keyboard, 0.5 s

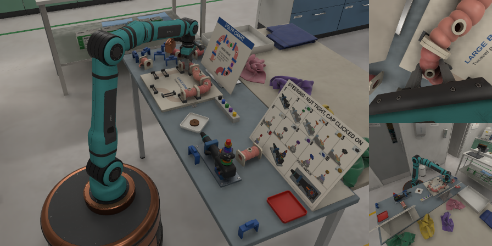R 19 951 1671, 1 100 0, -38 0 -93, 39. Base. Camera 1848, 0 63 78, 100 0 0

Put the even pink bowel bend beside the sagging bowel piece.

> f1 z14
